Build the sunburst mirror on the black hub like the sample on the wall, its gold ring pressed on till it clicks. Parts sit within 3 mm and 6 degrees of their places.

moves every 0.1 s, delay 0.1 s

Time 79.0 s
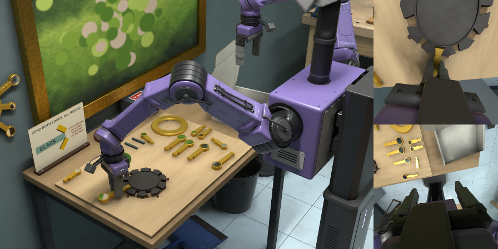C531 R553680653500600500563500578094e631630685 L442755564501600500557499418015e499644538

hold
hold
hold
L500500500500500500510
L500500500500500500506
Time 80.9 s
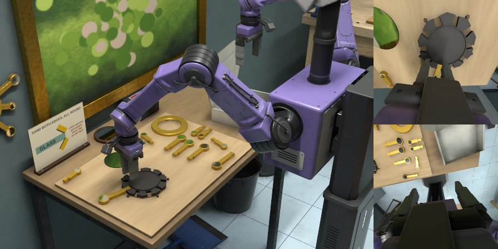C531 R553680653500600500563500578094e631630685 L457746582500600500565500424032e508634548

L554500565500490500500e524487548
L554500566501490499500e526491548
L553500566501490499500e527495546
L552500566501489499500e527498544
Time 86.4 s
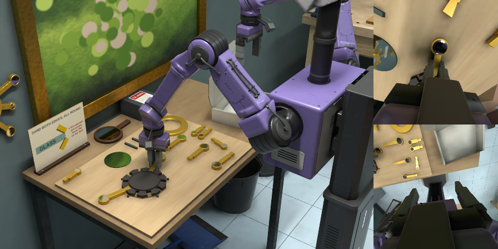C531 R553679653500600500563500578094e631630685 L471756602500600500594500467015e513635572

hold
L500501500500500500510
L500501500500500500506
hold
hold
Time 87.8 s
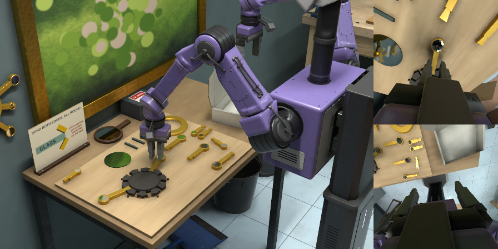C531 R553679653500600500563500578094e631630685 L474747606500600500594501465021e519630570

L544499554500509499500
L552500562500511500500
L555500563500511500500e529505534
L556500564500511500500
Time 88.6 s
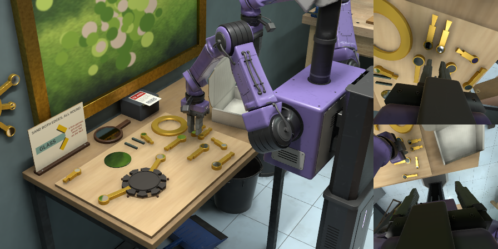C531 R553679653500600500563500578094e631630685 L511747647500600499582499443021e532635590

L523507528501504500500e490513510
L510506513501502500500
L503505505
hold
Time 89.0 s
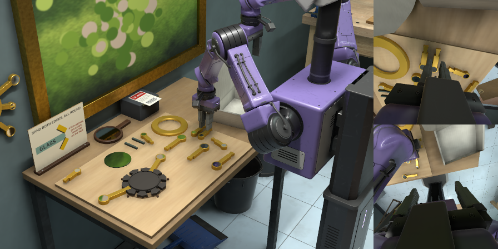C531 R553680653500600500563500578094e631630685 L517749654500600500580500440021e530639593

hold
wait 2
L500501499
L500505499
L500510499
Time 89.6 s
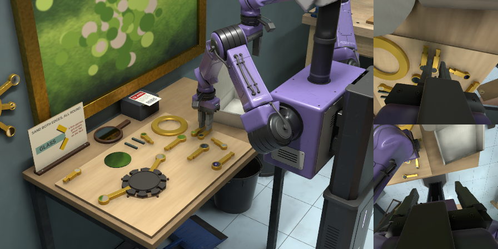C531 R553679653500600500563500578094e631630685 L517750654500600500580500440021e530639593

L500515499e493509504
L500517499e489511503
L500513499
L500507500
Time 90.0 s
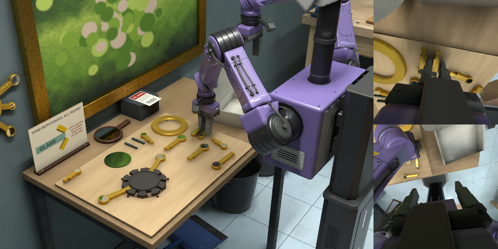C531 R553680653500600500563500578094e631630685 L517755654500600500580500440021e527642594

hold
hold
hold
L500500500500500500479
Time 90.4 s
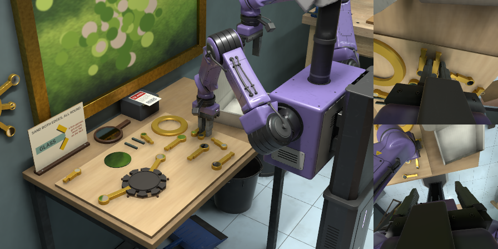C531 R553679653500600500563500578094e631630685 L517756654500600500580500440021e527643594

hold
hold
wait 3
L500495500
L500489499
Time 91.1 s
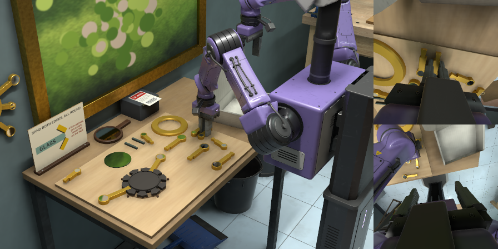C531 R553680653500600500563500578094e631630685 L517756654500600500580500440015e527643594

L500478499
L499472496500498500500
L494474485500492500500
L488483471500485500500
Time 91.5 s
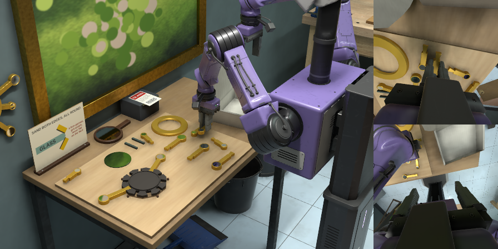C531 R553680653500600500563500578094e631630685 L516747652500600500581500442015e528637590

L481493450500475500500
L475498435500468499500
L471500424499462499500
L470500421499461500500
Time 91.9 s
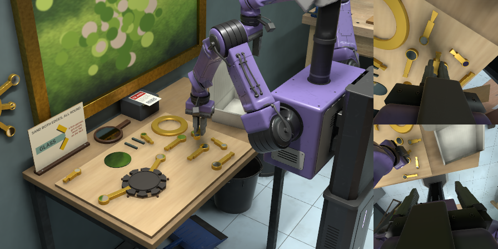C531 R553680653500600500563500578094e631630685 L508745632500600501596500473015e528629578

L470500421499460500500
L470500421499460500500
L470500421499460500500
L470500420499460500500
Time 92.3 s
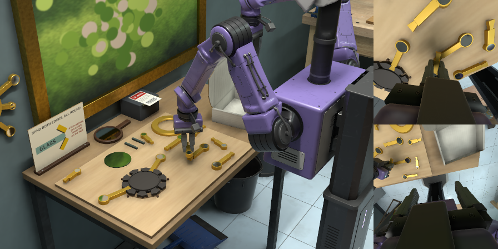C531 R553680653500600500563500578094e631630685 L497745605501600501598499522015e529624565

L470500420499460500500
L470500421499461500500
L472503426499463500500
L475508435498468501500
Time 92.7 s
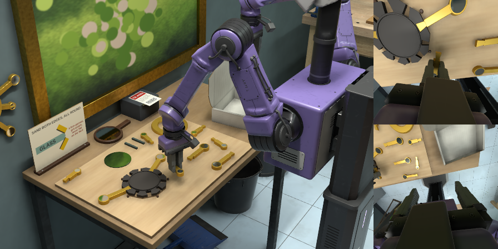C531 R553679653500600500563500578094e631630685 L486746577501600501576498564015e528622553

L482513454498477501500
L488516473498487501500
L494513489
L498508496
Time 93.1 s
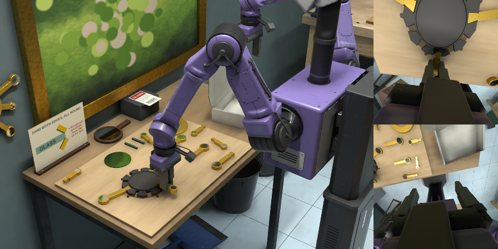C531 R553679653500600500563500578094e631630685 L481751565500600500561500579015e523624552

hold
L500501500500500500500
L500500500
hold
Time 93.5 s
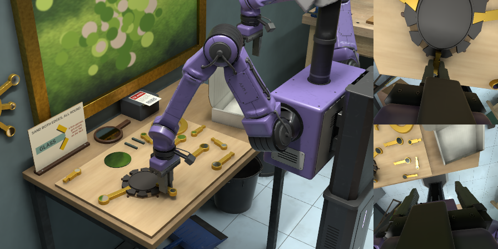C531 R553679653500600500563500578094e631630685 L481752565500600500561500579015e522624552

hold
L500500500
L500502501
L499504501500499500500
L499507500
L500509500
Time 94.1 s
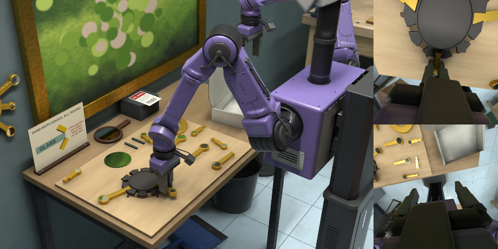C531 R553679653500600500563500578094e631630685 L481752565500600500560500580015e521625553

L500510500
L500508500
L500505500
L500503500
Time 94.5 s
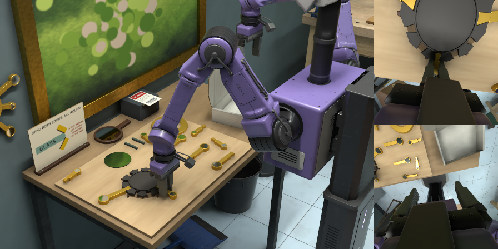C531 R553679653500600500563500578094e631630685 L481756565500600500560500580015e518627553

hold
hold
hold
L500501500500500500510
L500501500500500500506
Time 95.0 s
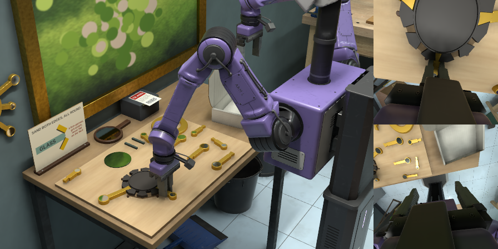C531 R553680653500600500563500578094e631630685 L481756565500600500560500580022e518627554

hold
hold
hold
hold
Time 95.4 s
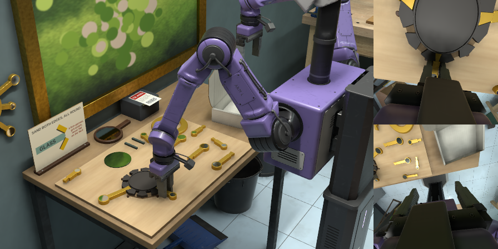C531 R553679653500600500563500578094e631630685 L481756565500600500560500580021e518627554

L500495500
L500489500
L501479500500501500500
L504474502500503500500
L512477510500511500500
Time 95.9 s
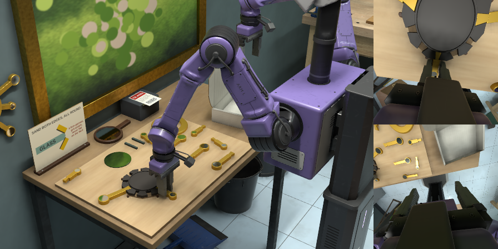C531 R553680653500600500563500578094e631630685 L481752565500600500561500580021e523624552

L524486522500521500511
L539494536500536500500
L551498548500548500500
L558500555500555500500
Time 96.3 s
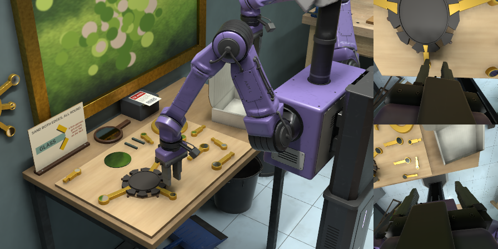C531 R553680653500600500563500578094e631630685 L490747573500600500581500558032e531620552

L561500557500558499500
L562500558501559499500
L563500557501559499500
L561501554501555499500
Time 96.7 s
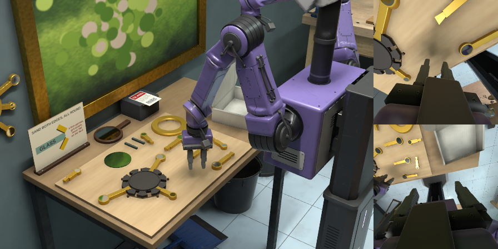C531 R553679653500600500563500578094e631630685 L512747593499600499600501492032e535620558

L556503549501550499500
L541505537501537499500
L526507524501524499500
L512506512501512499500
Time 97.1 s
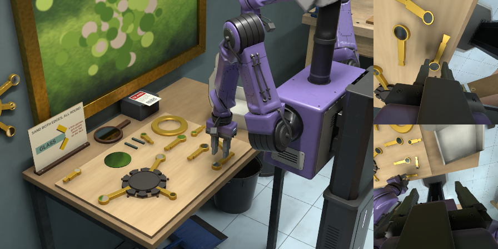C531 R553679653500600500563500578094e631630685 L530748608499600499580501440032e536621566

L505505505
hold
hold
hold
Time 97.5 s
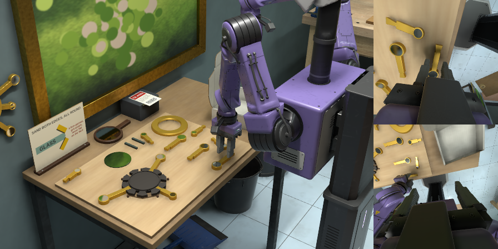C531 R553679653500600500563500578094e631630685 L532749610500600500575500434032e536622568

L500505499
L500510499
L500517499500499500500
L500518500
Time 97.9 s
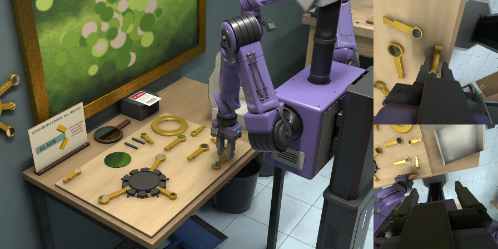C531 R553679653500600500563500578094e631630685 L532752610500600500576500435032e535623571

L500514500
hold
hold
L500500500
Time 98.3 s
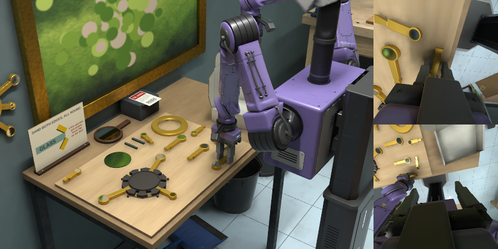C531 R553679653500600500563500578094e631630685 L532756610500600500576500435032e535625574

L500500500500500500468
hold
hold
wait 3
L500495500
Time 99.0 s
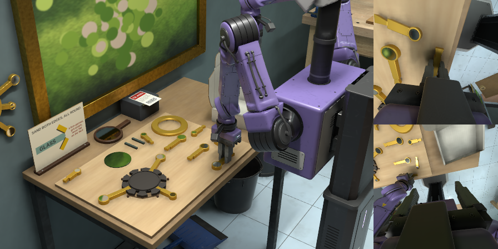C531 R553679653500600500563500578094e631630685 L532756610500600500576500435015e535625575

L500489500
L499479500
L497473497500499500500
L489476489500495500500
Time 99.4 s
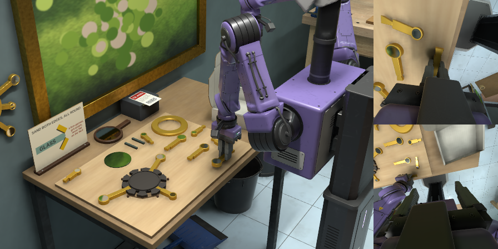C531 R553680653500600500563500578094e631630685 L532750610500600500576501435015e535622568

L477485478500489499500
L460494465500482499500
L447498455499476500500
L440500446499472501500
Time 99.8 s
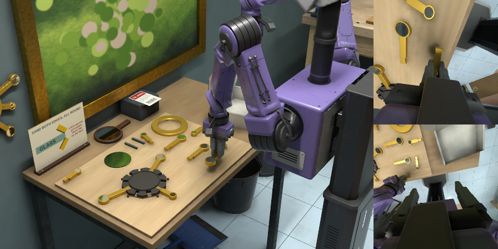C531 R553680653500600500563500578094e631630685 L520746600501600501587499450015e532620556

L440500441499470501500
L440500439499470501500
L439500440499471501500
L437500440499471501500
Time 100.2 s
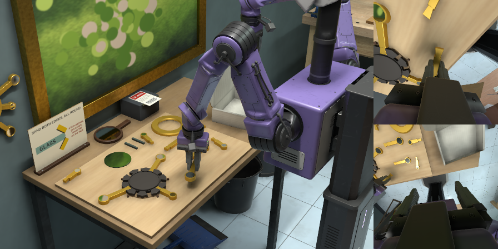C531 R553679653500600500563500578094e631630685 L498746580501600501599499484015e528621543

L437500441499471501500
L440502444498471501500
L446505449498474501500
L460510462498481501500
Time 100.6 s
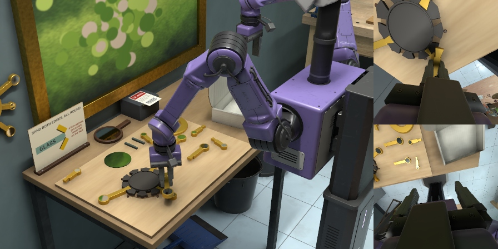C531 R553679653500600500563500578094e631630685 L477747561501600501598499519015e522625536

L474514475499488501500
L487513489
L494508496
L499504499
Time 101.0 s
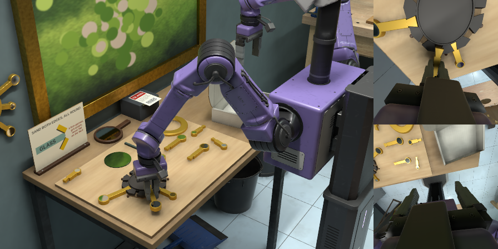C531 R553679653500600500563500578094e631630685 L470751554500600500596500529015e516628536

L500501500
hold
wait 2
L499501501
L499504501
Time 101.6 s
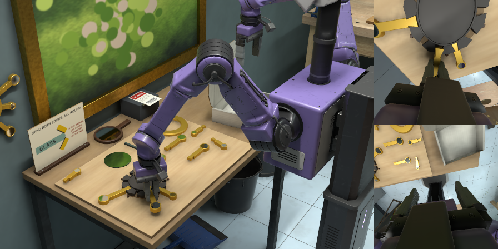C531 R553679653500600500563500578094e631630685 L470752554500600500596500529015e516628536

L500507501
L500510500
L500510500
L500508500
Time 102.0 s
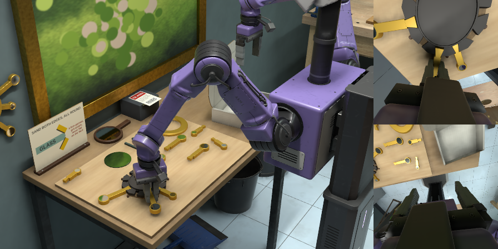C531 R553680653500600500563500578094e631630685 L470754555500600500596500529015e513630537

L500505500
hold
hold
L500501500500500500510
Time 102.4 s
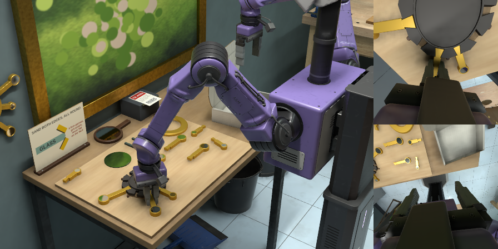C531 R553679653500600500563500578094e631630685 L470756555500600500596500529015e513631537

L500501500500500500506
hold
hold
hold
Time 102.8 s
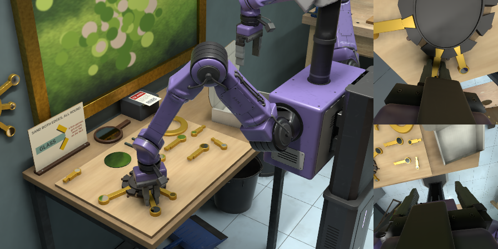C531 R553679653500600500563500578094e631630685 L470756555500600500596500529021e512631537

hold
L500495500
L500489500
L501479500
L503473503500501500500
L508476514500505500500
